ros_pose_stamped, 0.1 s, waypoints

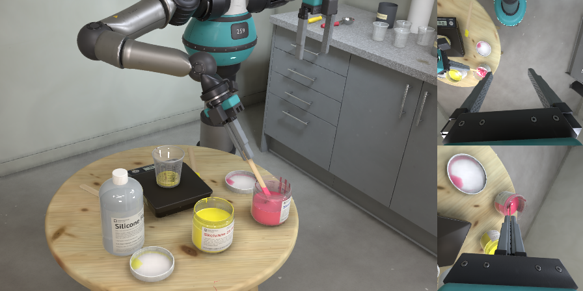R 442 -260 147, 55 22 -81, 75 30 59, 1. L 400 -37 349, 0 0 -100, 0 100 0, 80. Camera 1187 -949 744, -68 55 -50, 60 79 5
right_pose: {position: {x: 0.4418, y: -0.2601, z: 0.1470}, orientation: {x: 0.534, y: 0.787, z: 0.255, w: 0.175}}
right_gripper: {position: 0.0006}
left_pose: {position: {x: 0.3998, y: -0.0366, z: 0.3485}, orientation: {x: 0.001, y: -1.000, z: 0.000, w: 0.000}}
left_gripper: {position: 0.0800}

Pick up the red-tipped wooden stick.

right_pose: {position: {x: 0.4307, y: -0.2646, z: 0.1501}, orientation: {x: 0.522, y: 0.769, z: 0.304, w: 0.208}}
right_gripper: {position: 0.0003}
left_pose: {position: {x: 0.3996, y: -0.0363, z: 0.3486}, orientation: {x: 0.001, y: -1.000, z: 0.000, w: 0.000}}
